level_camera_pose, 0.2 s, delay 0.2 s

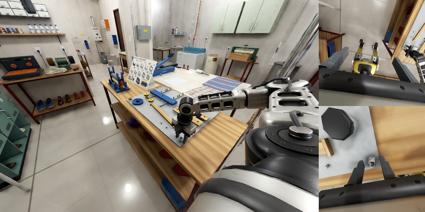R 115 459 367, 0 100 0, 65 0 -76, 39. L -245 -38 180, 0 100 0, 77 0 64, 110. Base. Head -40 34. Camera 493, 0 56 83, 100 0 0
R529615342500600500565500424039 L439491295500600500577500564110 B500500500 E500500

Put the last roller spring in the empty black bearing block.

R529615342500600500565500424033
